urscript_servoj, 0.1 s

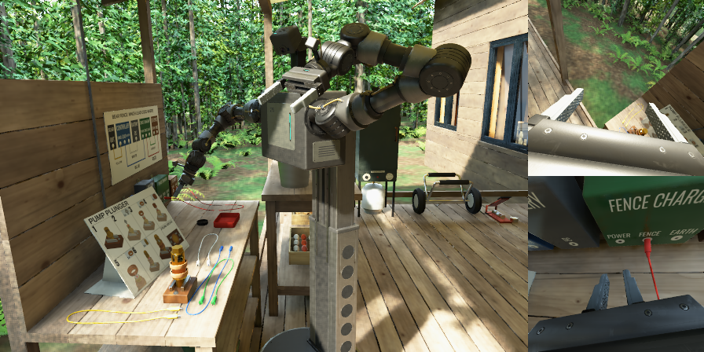R joints 8 89 -48 107 -20 -27 -68, 418 -612 960, 53 -18 -83, -33 -94 -1, 25. L joints 38 111 14 144 -75 1 -16, 390 472 1438, 86 11 -50, 21 -97 15, 110. Torso joints 885. Base. Camera 818 1271 1471, -42 -88 -23, -90 44 -3
servoj([0.1365, 1.5574, -0.8335, 1.8653, -0.3418, -0.4671, -1.1852]) # right
rq_move(196) # right
servoj([0.6692, 1.9365, 0.2407, 2.5104, -1.3006, 0.0202, -0.2742]) # left
rq_move(0) # left
set_torso([0.885])
set_base([0.000, 0.000, 0.0000])

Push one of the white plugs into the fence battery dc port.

servoj([0.1318, 1.5163, -0.8370, 1.9477, -0.2996, -0.4806, -1.3344]) # right
servoj([0.6735, 1.9348, 0.2393, 2.5105, -1.3027, 0.0218, -0.2753]) # left
set_base([0.000, 0.000, -0.0001])
